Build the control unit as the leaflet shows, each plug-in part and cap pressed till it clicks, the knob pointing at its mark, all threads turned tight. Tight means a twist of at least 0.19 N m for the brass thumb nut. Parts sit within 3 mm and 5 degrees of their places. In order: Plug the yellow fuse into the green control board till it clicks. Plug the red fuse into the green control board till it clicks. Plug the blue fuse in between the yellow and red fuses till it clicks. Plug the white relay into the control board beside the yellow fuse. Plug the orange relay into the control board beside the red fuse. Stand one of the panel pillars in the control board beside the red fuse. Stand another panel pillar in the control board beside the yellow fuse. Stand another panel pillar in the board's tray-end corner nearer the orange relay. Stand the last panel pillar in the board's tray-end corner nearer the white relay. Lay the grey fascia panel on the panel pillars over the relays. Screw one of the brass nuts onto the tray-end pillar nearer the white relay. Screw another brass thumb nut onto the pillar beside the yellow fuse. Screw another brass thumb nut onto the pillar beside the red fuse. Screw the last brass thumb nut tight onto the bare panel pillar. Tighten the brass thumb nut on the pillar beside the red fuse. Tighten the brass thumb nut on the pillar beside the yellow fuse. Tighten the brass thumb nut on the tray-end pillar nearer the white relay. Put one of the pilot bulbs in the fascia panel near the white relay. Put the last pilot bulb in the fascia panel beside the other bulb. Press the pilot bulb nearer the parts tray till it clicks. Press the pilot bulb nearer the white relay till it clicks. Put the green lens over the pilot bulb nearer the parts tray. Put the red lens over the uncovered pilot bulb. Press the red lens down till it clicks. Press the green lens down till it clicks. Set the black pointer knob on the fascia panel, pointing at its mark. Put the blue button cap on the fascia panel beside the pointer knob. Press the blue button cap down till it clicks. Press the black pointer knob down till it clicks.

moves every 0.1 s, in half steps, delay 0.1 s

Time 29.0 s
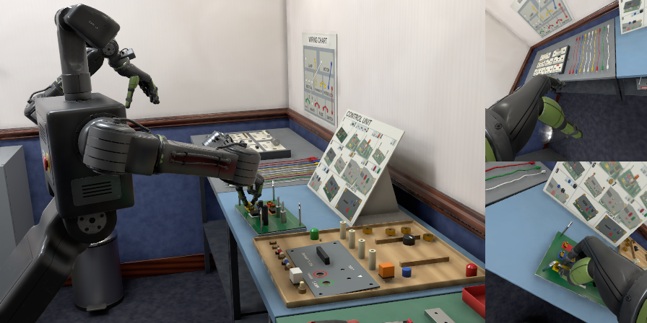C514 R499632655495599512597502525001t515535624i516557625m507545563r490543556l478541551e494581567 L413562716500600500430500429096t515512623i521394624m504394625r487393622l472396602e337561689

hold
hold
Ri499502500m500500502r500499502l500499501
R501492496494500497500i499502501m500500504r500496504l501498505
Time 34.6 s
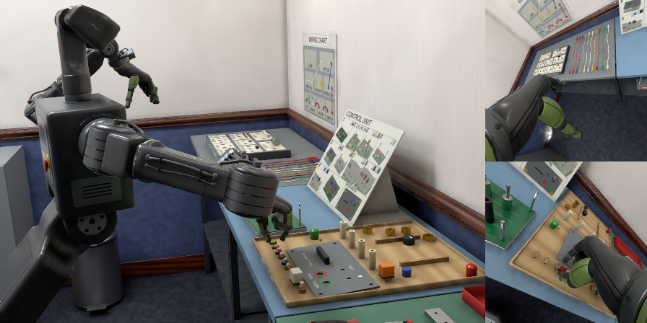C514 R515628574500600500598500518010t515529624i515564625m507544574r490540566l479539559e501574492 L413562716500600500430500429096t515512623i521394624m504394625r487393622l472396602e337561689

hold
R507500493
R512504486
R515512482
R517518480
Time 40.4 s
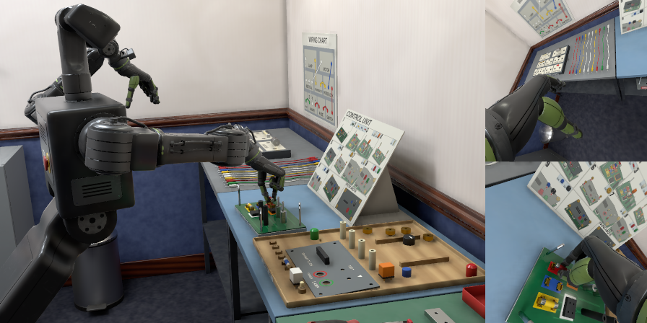C514 R517631659501600494598500519001t515531625i517551625m507545562r490543556l478542550e487573580 L413562716500600500430500429096t515512623i521394624m504394625r487393622l472396602e337561689

R499498496506498501500
R501500496506498501500
R500500498506498503500
R498502498
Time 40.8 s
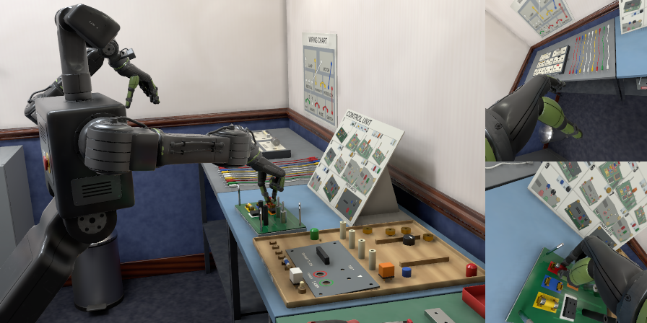C514 R517631659501600496598500520001t515531625i517551625m507545562r490543556l478542550e489573578 L413562716500600500430500429096t515512623i521394624m504394625r487393622l472396602e337561689

R499504496502498500500
R501506496
R500506498
hold
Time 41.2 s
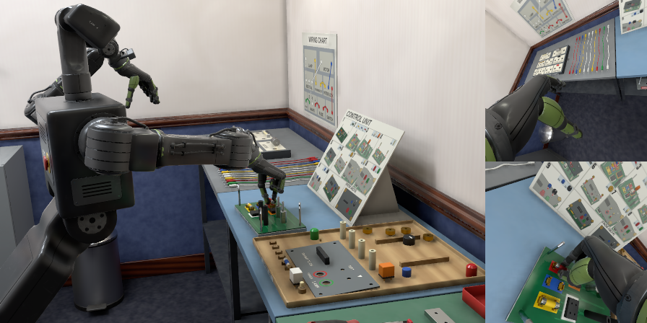C514 R517632659500600498598501521001t515531625i517551625m507545562r490543556l478542550e490574576 L413562716500600500430500429096t515512623i521394624m504394625r487393622l472396602e337561689

R498500498
hold
hold
Rt501507498i500497499
Rt500499500i500501500
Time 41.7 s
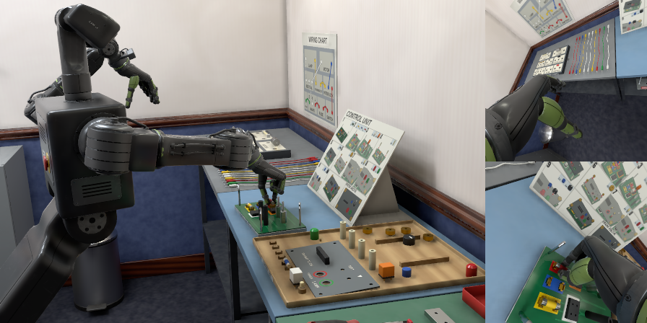C514 R517633659500600499598501521001t515532625i517551625m507545562r490543556l478542550e490574577 L413562716500600500430500429096t515512623i521394624m504394625r487393622l472396602e337561689

Rt500498500i500502501
Rt500496500i499504501
Rt500493500i498513501m500499503r500499502l500499501
Rt500495499i498516499m500499506r500496504l501498505
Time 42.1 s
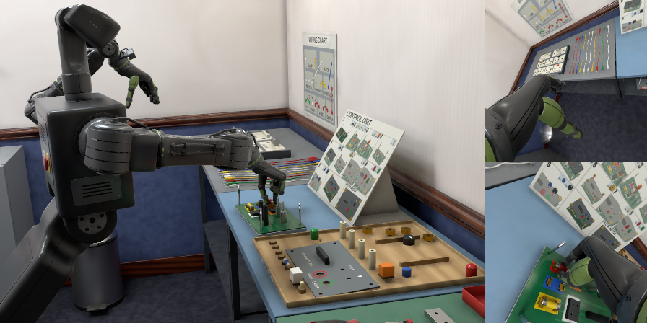C514 R517633659500600498598501521006t515528625i516553626m507545562r490543556l478542550e490575577 L413562716500600500430500429096t515512623i521394624m504394625r487393622l472396602e337561689

Rt500500499i499510499m500500507r500499505l500498504
Rt500506500i500503499m500499506r500499503l501498506
R498492498i500498500m500501504r500501505
R496484497500496500500m500500502l501500504
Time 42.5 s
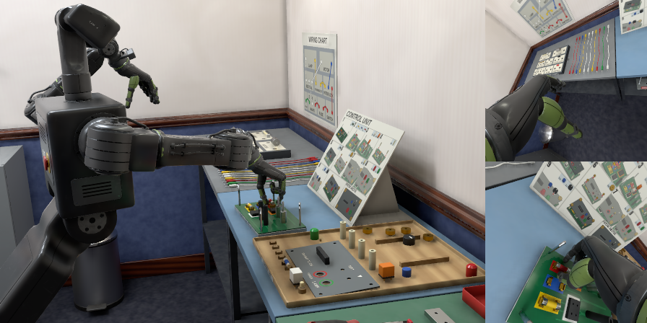C514 R517633659500600498598501521011t515528624i515565625m507544570r490541561l478539556e490575577 L413562716500600500430500429096t515512623i521394624m504394625r487393622l472396602e337561689

R494478497500492500500t500502500m500500502l500500502
R494478497500492500500r500500502l500500502
R494482499500494500500m499500502l500500501
Rr500499501
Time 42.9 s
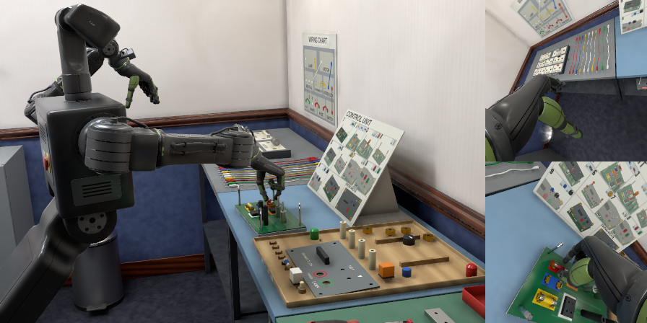C514 R516629659500600498597501526008t515531625i515563625m507544572r490541565l479539559e491573575 L413562716500600500430500429096t515512623i521394624m504394625r487393622l472396602e337561689

Rm500500502r500499501
Rt500506500i501495500
hold
Rt500506500i501495500
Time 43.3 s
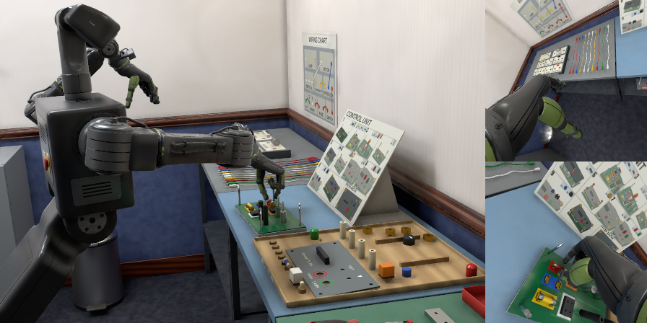C514 R515629659500600498596501526004t515533625i516561626m507544574r490540566l479539560e491573575 L413562716500600500430500429096t515512623i521394624m504394625r487393622l472396602e337561689

Rt500506500i500495500
Rt500505500i500495500
Rt499506500i500495500
Rt500502499
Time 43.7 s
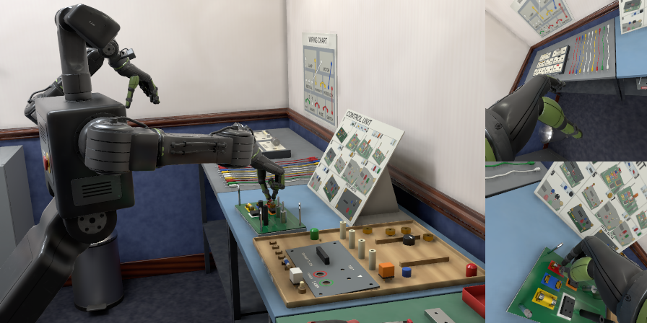C514 R515629659500600498596501526000t515539625i516555626m507544575r490540566l479539560e491573575 L413562716500600500430500429096t515512623i521394624m504394625r487393622l472396602e337561689

R500506498t500507498i501494498m500500499r500500499l500500499
R500514498t501511496i502489496m500500497r500500497l501500497
R499520496i502491497
R499524496t501509497i501493497m500500497r500500497
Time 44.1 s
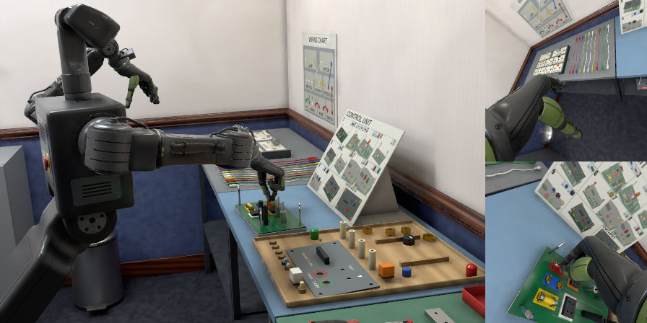C514 R515630659500600498596501527000t515542624i516553625m507544573r490540564l479539558e491573575 L413562716500600500430500429096t515512623i521394624m504394625r487393622l472396602e337561689

R501530496m500500497r500500497l500500498
R501532496t501507498i501492497m500500497
R501532496m500500497r500501498l500501498
hold
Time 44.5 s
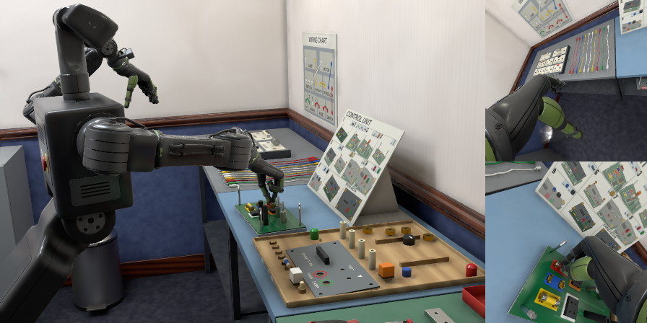C514 R515632659501600499596499527000t514543624i516554626m507544569r490540561l479539556e490575576 L412562716500600500430500429096t515512623i521394624m504394625r487393622l472396602e337561689

hold
R503518496
R503504496
R501492496500500502500
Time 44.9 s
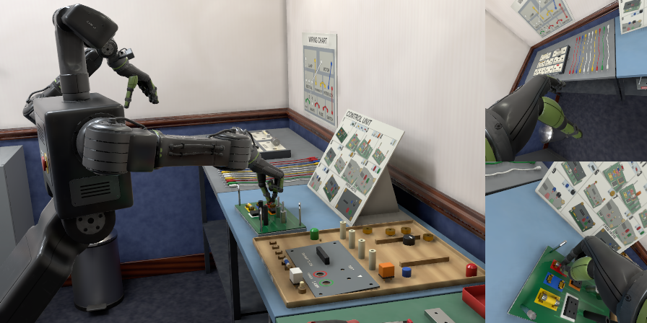C514 R515631659500600499596500527000t514543624i516554626m507544568r490541560l479540555e490575576 L412562716500600500430500429096t515512623i521394624m504394625r487393622l472396602e337561689

R501478496
R501456496e506474499
R499436494t501509497i501492497e510460500
R499430480t501510497i501490497m500500499r499501499l500500499
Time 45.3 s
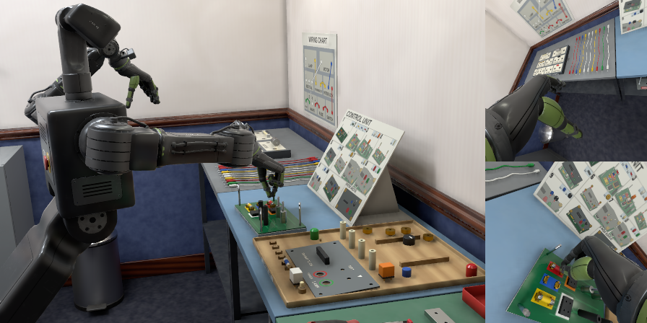C514 R516625659500600499596501527000t515543624i516553625m507544568r490541560l479540555e492572575 L413562716500600500430500429096t515512623i521394624m504394625r487393622l472396602e337561689

R500436462500502500500i502490496
R504454436t501504498i501495498m500500501r499500500l500500501
R503476411t501494499i500505499m500500505r500500502l500500503
R503490397500502502500t501487500i499511500m500500506
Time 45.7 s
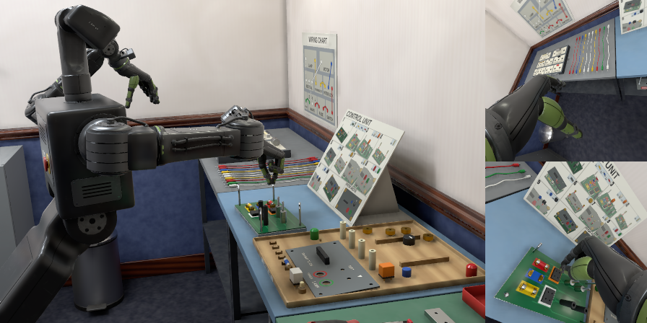C514 R516614649500600499597500526000t515542624i517553625m507544568r490541560l478540555e498565567 L413562716500600500430500429096t515512623i521394624m504394625r487393622l472396602e337561690

R502496395500504502500t500487500i498511500m500500506r501498504l500500503e538500411
R500500395m500500502r500498504e532496410
R500500395500502500500i499503500m500500501
R502502393r500500502l500500501
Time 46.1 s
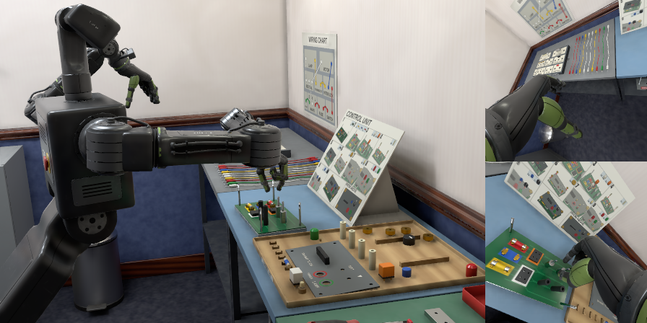C514 R516613627500600500597500524009t515530624i515564625m507544574r490539564l478540558e507565547 L413562716500600500430500429096t515512623i521394624m504394625r487393622l472396602e337561689

R502500393500502502500r500501501
R502500393500504502500
R502498393l501499501e499496403
R502498395e493488402
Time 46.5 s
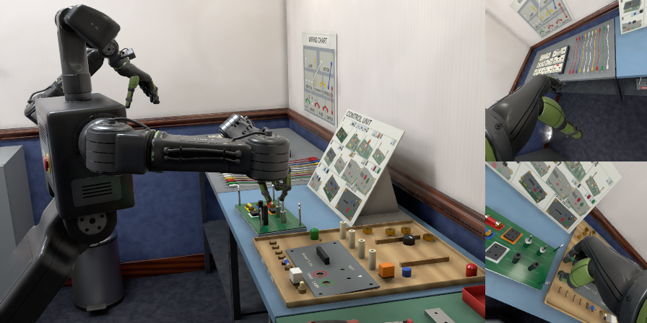C514 R517613604500600500598500522010t515529624i515564625m507544574r490540566l478540559e510567525 L413562716500600500430500429096t515512623i521394624m504394625r487393622l472396602e337561689

R502498395498502500500
R502500395500504502500
R504498395
R504500395
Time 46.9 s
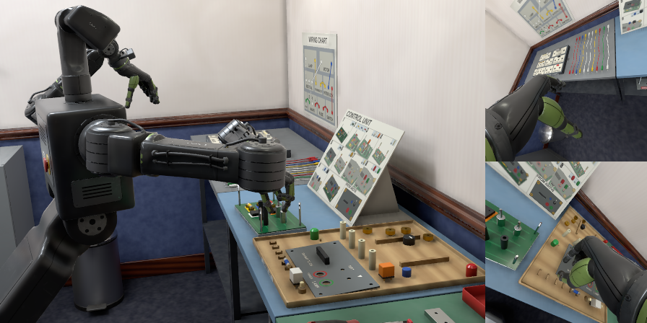C514 R517613582500600500598500520010t515529624i515564625m507544574r490540566l479539560e506565503 L413562716500600500430500429096t515512623i521394624m504394625r487393622l472396602e337561690

R503504401500502500500
R501520415e451494420
R500538433500502500500
R500548458
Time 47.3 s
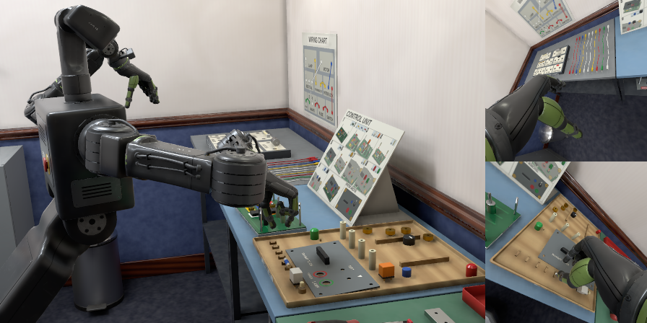C514 R518616562500600500598500519010t515529624i515564625m507544574r490540566l479539560e496564481 L412562716500600500430500429096t515512623i521394624m504394625r487393622l472396602e337561689

R501552478
R501544490
R501532496
R500516498
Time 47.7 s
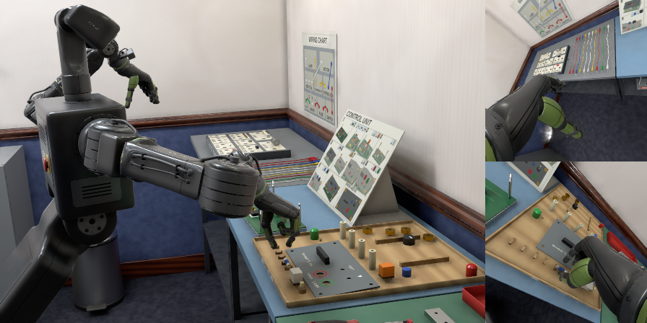C514 R518626558500600500598500519010t515529624i515564625m507544574r490540566l479539560e492567476 L413562716500600500430500429096t515512623i521394624m504394625r487393622l472396602e337561689

R500504500
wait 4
R502500500
hold
hold
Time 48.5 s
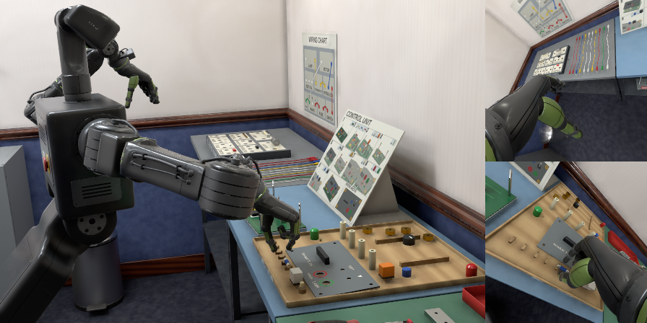C514 R518628558500600500598500519010t515529624i515564625m507544574r490540566l479539560e492568476 L413562716500600500430500429096t515512623i521394624m504394625r487393622l472396602e337561689

R500498500
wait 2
R510502489500502500500
R517508482
R515520482
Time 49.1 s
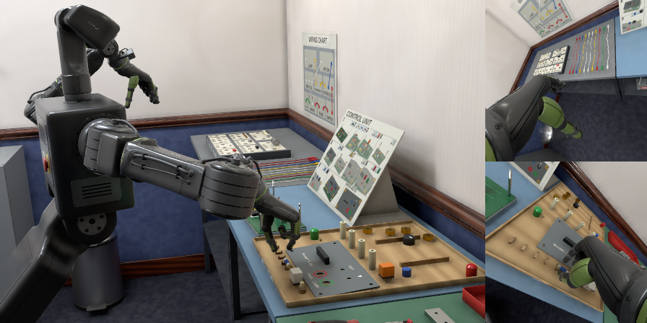C514 R519628557500600500598500518010t515529624i515564625m507544574r490540566l479539560e492568476 L413562716500600500430500429096t515512623i521394624m504394625r487393622l472396602e337561689

R510530485
R505530491
R503524496
R500516500
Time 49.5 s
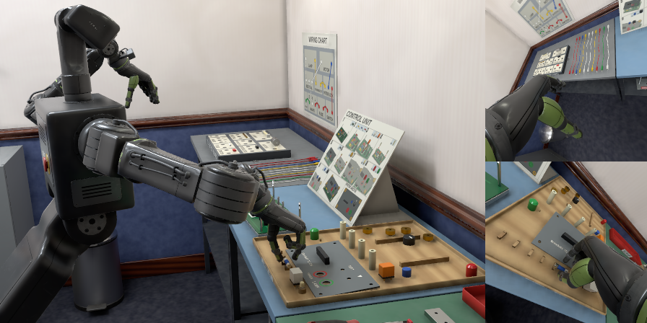C514 R521633554500600500598500518010t515529624i515564625m507544574r490540566l479539560e490569474 L413562716500600500430500429096t515512623i521394624m504394625r487393622l472396602e337561689

hold
R498500500
Rt500504500i500497500
hold
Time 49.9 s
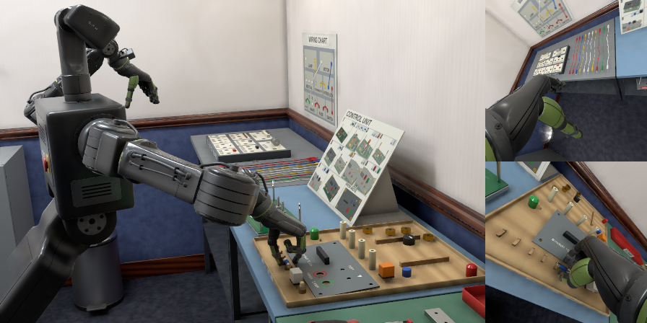C514 R521635555500600500598500518010t515529624i515564625m507544574r490540566l479539560e490570475 L412562716500600500430500429096t515512623i521394624m504394625r487393622l472396602e337561689

Rt500504500i500496500
Rt500504500i500496500
Ri500496500
Rt500503500i500496500
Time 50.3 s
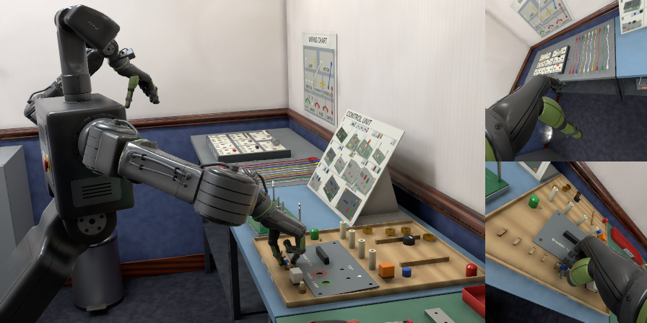C514 R521635555500600500598500518004t515533624i516560625m507544574r490540566l479539560e490570475 L413562716500600500430500429096t515512623i521394624m504394625r487393622l472396602e337561689

Ri500496500
Rt500499500i501495500
Rt500503499i500497499
Rt501508497i501493497m500500497r500500497l500500498
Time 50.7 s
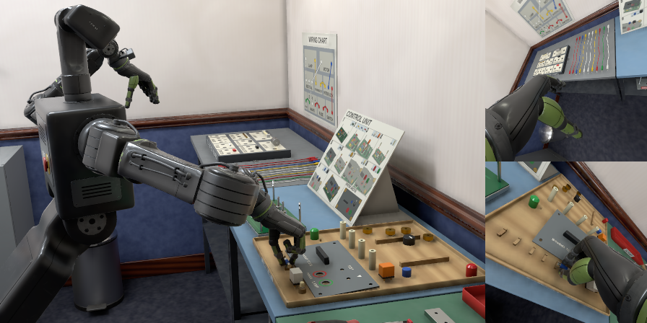C514 R521635555500600500598500518001t515534624i516557626m507544574r490540566l479539560e490570475 L412562716500600500430500429096t515512623i521394624m504394625r487393622l472396602e337561689

Rt501510497
Rt501510497i501493497m500500497r500500497l501500497
Rt501509498m500500497r500500497
Rm500500497r500500497l501501498
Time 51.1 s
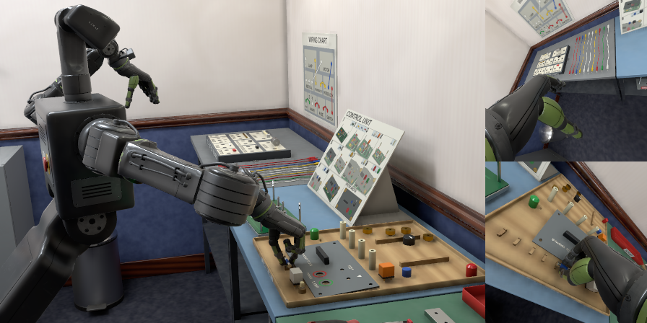C514 R521635555500600500598500518000t515536624i516556625m507544571r490540563l479539558e490570475 L413562716500600500430500429096t515512623i521394624m504394625r487393622l472396602e337561689

Rm500500497r500500497l500500498
R502496498
R502486498m500500497r500501497l500500498
R502472500
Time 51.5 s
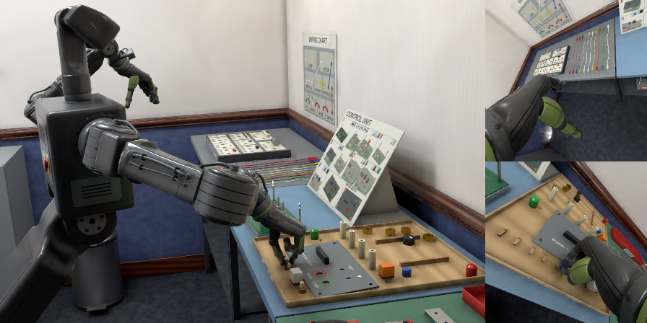C514 R521635554500600500598500518000t515536624i516556625m507544568r490540560l479539555e490570475 L413562716500600500430500429096t515512623i521394624m504394625r487393622l472396602e337561689

R500452502
R499436508m500500497r500501498l500501498e506474503
R498430526
R495436546
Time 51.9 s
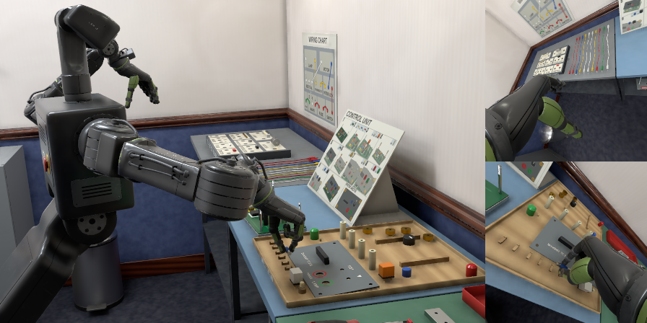C514 R521626555500600500598500518000t515536624i516556625m507544565r490541558l479540553e490567474 L413562716500600500430500429096t515512623i521394624m504394625r487393622l472396602e337561689

R491456571m500501499r499501499l500501499
R488476591498498500500
R489490601498496500500
R486498603e546506608
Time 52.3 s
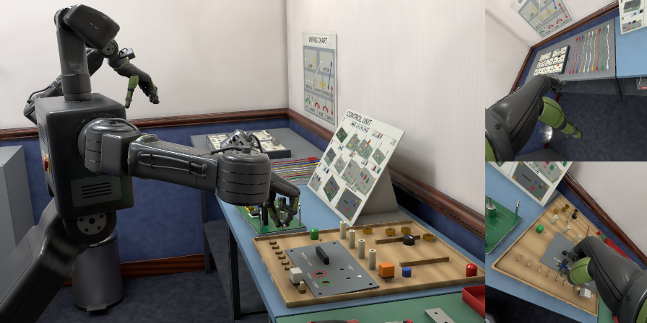C514 R519616570500600500598500518000t515536624i516556625m507545563r490542556l478541551e500565488 L412562716500600500430500429096t515512623i521394624m504394625r487393622l472396602e337561689

R486500605500498500500e537502613
R486498605e527506613
R484500603500498500500e518506610
R484498603502496500500e508504608
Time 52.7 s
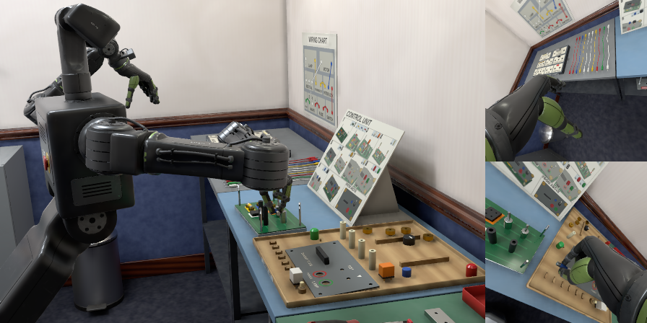C514 R516616593500600499598501520000t515536624i516556625m507545563r490542556l478542551e508567512 L413562716500600500430500429096t515512623i521394624m504394625r487393622l472396602e337561689

R487498601e501502603
R487498601502498498500e492502606
R484500603500498498500e487500601
R484498603500496498500
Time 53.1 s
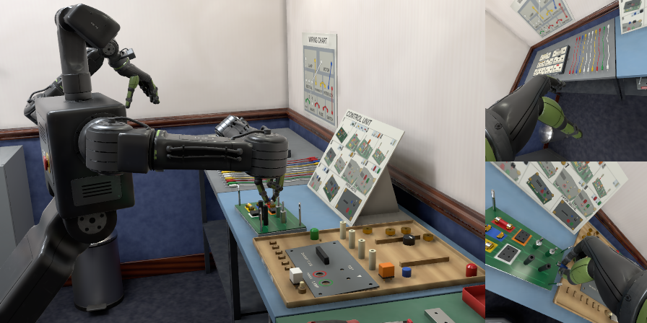C514 R513615616499600499598501522000t515536624i516556625m507545563r490542556l478542551e509567535 L413562716500600500430500429096t515512623i521394624m504394625r487393622l472396602e337561689

R486496603
R486498603502498500500
R485504597502498500500
R487510589e455502586
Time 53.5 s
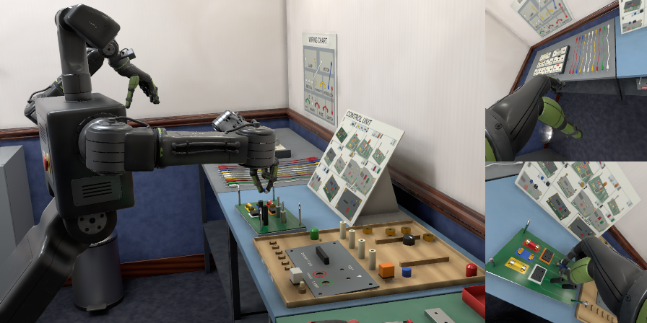C514 R510616639499600498597501524000t515536624i516556625m507545563r490542556l478542551e503568557 L413562716500600500430500429096t515512623i521394624m504394625r487393622l472396602e337561689

R490526569502498498500e460506567
R493540549502498498500
R496548528
R498546512
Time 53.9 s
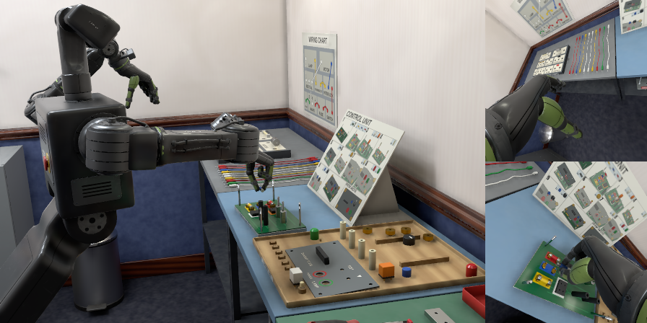C514 R508621655500600499597501525000t515536624i516556625m507545563r490542556l478542551e494569572 L413562716500600500430500429096t515512623i521394624m504394625r487393622l472396602e337561689

R498540502
R498528498
R498514498
hold
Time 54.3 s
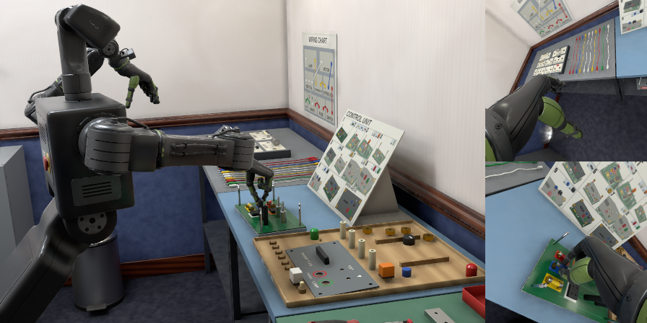C514 R507630657500600499597501525000t515536624i516556625m507545563r490542556l478542551e492574574 L413562716500600500430500429096t515512623i521394624m504394625r487393622l472396602e337561689

hold
R501498496
hold
R499498496
R499498496498500500500
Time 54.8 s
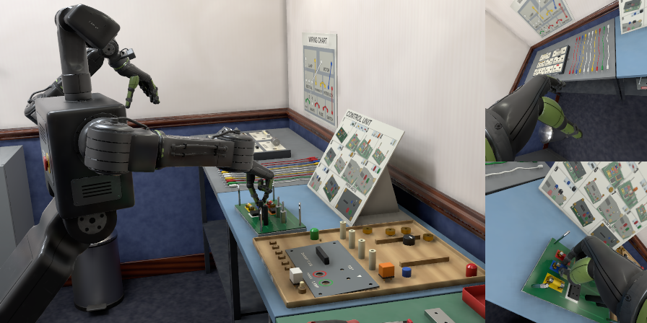C514 R507631657500600499597500525000t515536624i516556625m507545563r490542556l478542551e492575574 L413562716500600500430500429096t515512623i521394624m504394625r487393622l472396602e337561689

R499500496
R498500498
R498504498
R498506498
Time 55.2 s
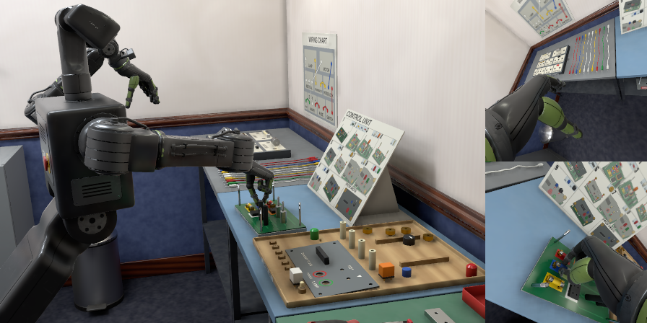C514 R507631657500600498597500525000t515536624i516556625m507545563r490542556l478542551e492575574 L413562716500600500430500429096t515512623i521394624m504394625r487393622l472396602e337561689

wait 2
Rt501506498i501494498r500501500
Rt500502499i500498499r500501500
Rt500499500i500501500r500499500
Rt500497500i500503500r500499500
Rt500497500i499503500
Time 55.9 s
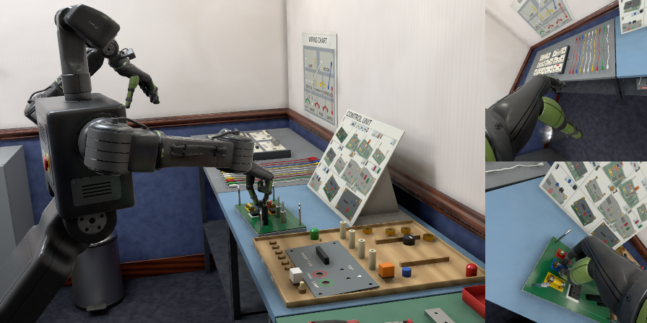C514 R507632657500600498597500525001t515535624i516557625m507545563r490543556l478542551e492575574 L413562716500600500430500429096t515512623i521394624m504394625r487393622l472396602e337561689

hold
R500496498t500498500m500500502r500500501l500499501
R501490496i500502500m500501504r500498503
R501484496m499499506r500499506l501498505
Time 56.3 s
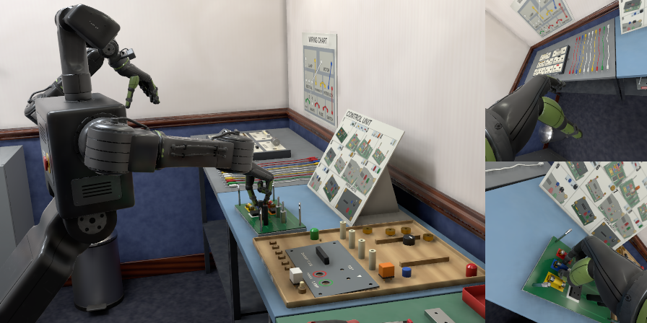C514 R507632657500600498597501525005t515532624i516560625m507545563r490542556l478541551e492576574 L413562716500600500430500429096t515512623i521394624m504394625r487393622l472396602e337561689

R501480496500498500500m500497506l501499503
R500480498m499498506r500500503l501498504
Rm500500505r500500502l501499503
R498494498r500500502
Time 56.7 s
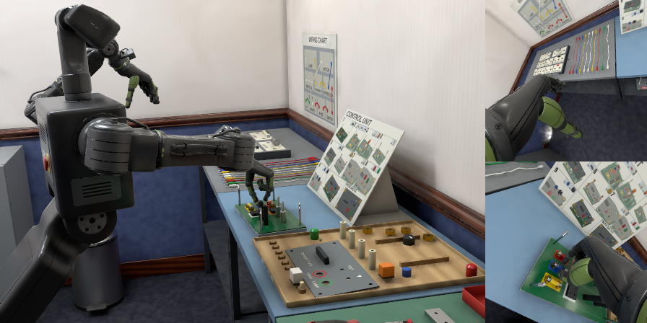C514 R507629656500600498597501526006t515532624i516562625m507543570r490541562l479539555e492574573 L413562716500600500430500429096t515512623i521394624m504394625r487393622l472396602e337561689

Rr500500502
Rt500504500i500497500m500500501r500500503l500501502
hold
Rt500504500i500497500
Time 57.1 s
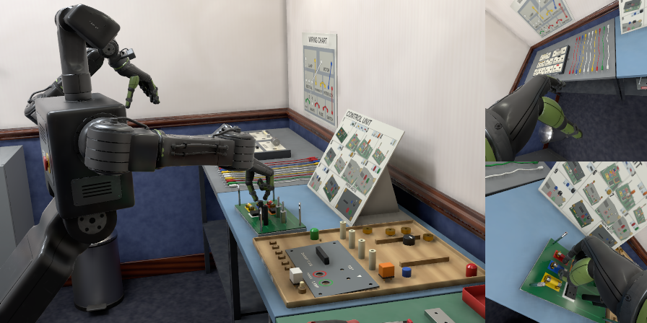C514 R507629656500600498597501526004t515533624i516561625m506544574r490540565l479539559e492574573 L413562716500600500430500429096t515512623i521394624m504394625r487393622l472396602e337561689

Rt500504500i500497500
Rt500504500i500497500
Ri500496500
Rt500504500i501496500
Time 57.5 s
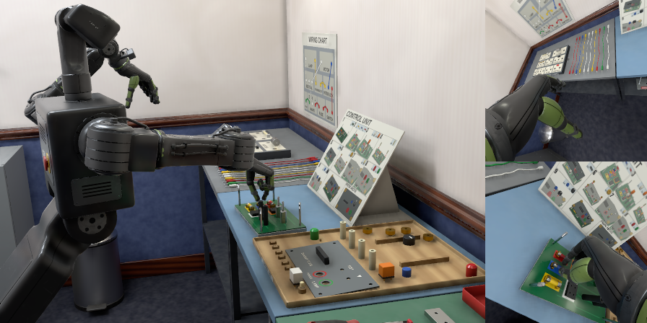C514 R507629656500600498597501526000t515538624i516557625m506544574r490540566l479539559e492574573 L413562716500600500430500429096t515512623i521394624m504394625r487393622l472396602e337561689

Rt500504500i501496500
Rt500504500i501496500
Rt500501500i500498500
R498502498t500506498i500494498m500500499r500500499l500500499
